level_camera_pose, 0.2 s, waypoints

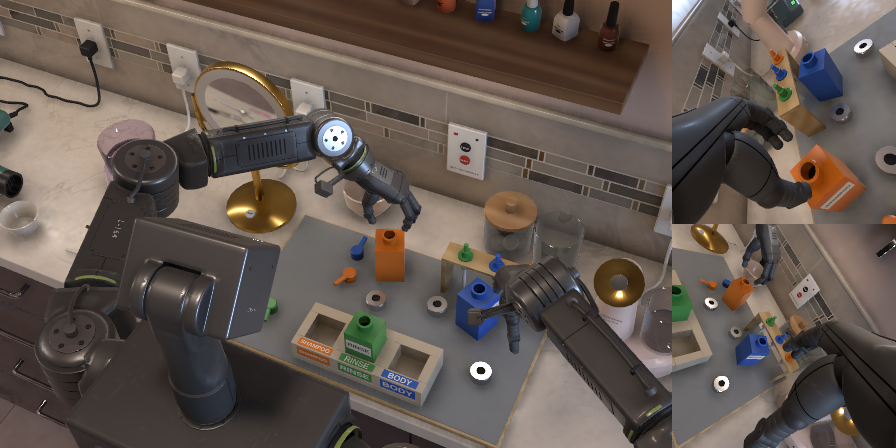R 169 1058 757, 0 100 0, -5 0 100, 81, tips 13 -11 103, 20 89 104, 5 90 105, -8 33 56, -18 33 51. L 16 1183 1050, 0 100 0, -98 0 20, 43, tips 13 -11 104, 20 -67 105, 6 -67 105, -9 -34 55, -18 -33 50. Base. Camera 2192, -5 75 66, 100 6 0
R542764439500600500495500600081t500500500i500500500m500500500r500500500l500500500 L504796513500600500402500520043t500500500i500500500m500500500r500500500l500500500 B500500500

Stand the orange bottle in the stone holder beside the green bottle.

L504802513500600500402500520037t500496500i500502500m500503500l501500500
